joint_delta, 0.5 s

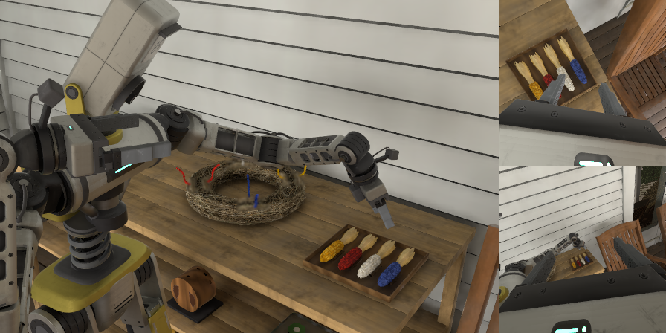R joints 59 44 14 125 -74 83 13, 336 -192 582, 48 87 -7, 87 -48 -4, 110. L joints 54 48 -37 88 -140 99 56, 554 399 208, 34 29 -89, 63 -78 -1, 64. Torso joints 472. Base. Camera 824 -755 864, -44 79 -42, 87 48 0

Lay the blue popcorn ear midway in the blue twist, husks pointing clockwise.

R502500499499500500500500 L551442394348483483699495 T499 B500500500
